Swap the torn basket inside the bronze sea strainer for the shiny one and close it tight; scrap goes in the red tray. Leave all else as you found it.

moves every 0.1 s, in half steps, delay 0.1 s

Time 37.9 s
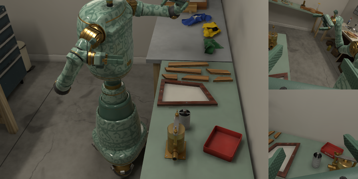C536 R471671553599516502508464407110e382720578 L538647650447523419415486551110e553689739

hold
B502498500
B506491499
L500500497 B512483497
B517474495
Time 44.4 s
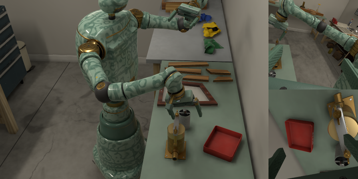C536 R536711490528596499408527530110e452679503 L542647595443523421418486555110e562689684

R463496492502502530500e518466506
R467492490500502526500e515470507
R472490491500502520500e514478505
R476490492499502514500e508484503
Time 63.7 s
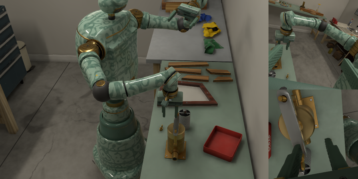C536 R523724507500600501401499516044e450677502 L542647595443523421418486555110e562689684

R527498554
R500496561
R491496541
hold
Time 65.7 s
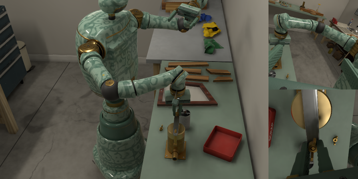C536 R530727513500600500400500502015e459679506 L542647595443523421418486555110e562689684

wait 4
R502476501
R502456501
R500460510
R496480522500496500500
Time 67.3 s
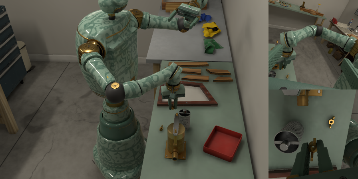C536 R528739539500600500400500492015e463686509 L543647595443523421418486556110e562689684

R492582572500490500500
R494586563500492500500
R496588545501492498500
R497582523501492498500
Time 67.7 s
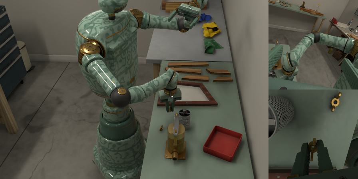C536 R527758554500600500401500485015e467697514 L542647595443523421418486556110e562689684

R498562509
R499540502
R498518499
hold
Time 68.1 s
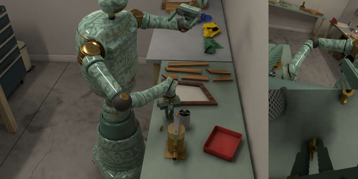C536 R526772557500600500402500481015e467706518 L542647595443523421418486555110e562689684

hold
R500500500500500500529
hold
hold
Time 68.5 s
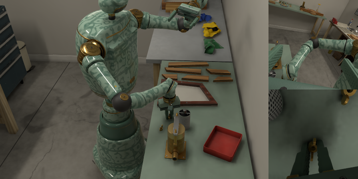C536 R526772558500600500402500481016e467706518 L542647595443523421418486555110e562689684

hold
hold
hold
R498476496493504499500
R499448492484506501500
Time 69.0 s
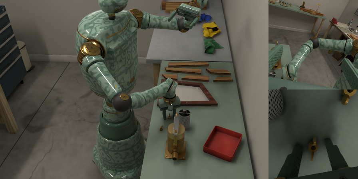C536 R526772557500600499402500482044e467706518 L542647595443523421418486555110e562689684

R499422482479510501500
R499410469474512500500
R501406450472512501500
R502410436472512501500
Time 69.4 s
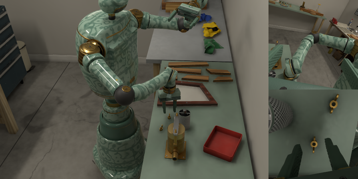C536 R526755552500599483401498489044e471695516 L542647595443523421418486556110e562689684

R504416427472514501500
R503420421472514501500
R503422418472512501500
R503424418472512501500
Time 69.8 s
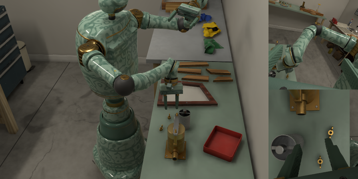C536 R527737536497593463400497500044e472679513 L542647595443523421418486556110e562689684

R504424417470514502500
R504426417470514502500
R504428417470512499500e493460499
R503434418473512499500
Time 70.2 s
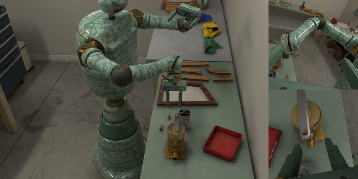C536 R528721519492583445401497510044e471666513 L543647595443523421418486556110e562689684

R502448428477510500500
R503468447483508499500
R503492467487506500500
R499512484490504500500
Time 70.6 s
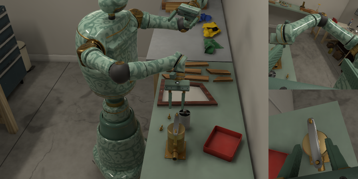C536 R528711505488574434402499517044e469661512 L542647595443523421418486555110e562689684

R499512494
R498504499
hold
hold
R498518483
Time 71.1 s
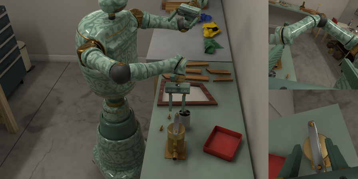C536 R528713503487572432402500519044e470663513 L542647595443523421418486555110e562689684

R496538466
R494556462
R496560469
R498550483
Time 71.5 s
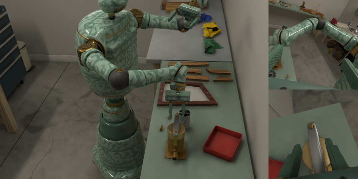C536 R528721498487572432402500519044e468669511 L542647595443523421418486555110e562689684

R498534496
R499516502
hold
R499500502
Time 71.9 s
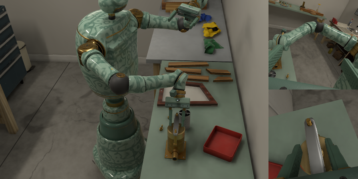C536 R527729496487572432402500518044e468674510 L542647595443523421418486555110e562689684

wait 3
R500498500500500500460
R500498500500500500460
R500498500500500500470
hold
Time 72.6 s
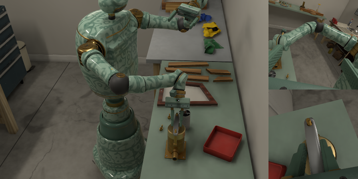C536 R527729496487572432402500518026e468675510 L542647595443523421418486556110e562689684

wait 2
R499478502
R499456502
R502438501498496499500
R504430508498494499500
